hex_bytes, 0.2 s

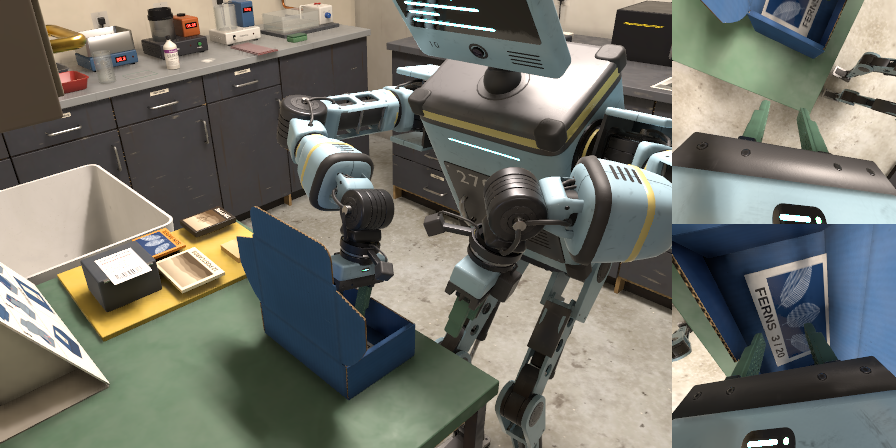R -16 662 848, -21 96 -18, -73 -28 -62, 55. L 155 540 681, -23 96 16, 63 2 77, 39. Base. Camera 1562, -2 48 88, 100 5 0

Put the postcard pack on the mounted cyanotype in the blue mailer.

76E8666517E98018017ED800800800800800800A4B800800800
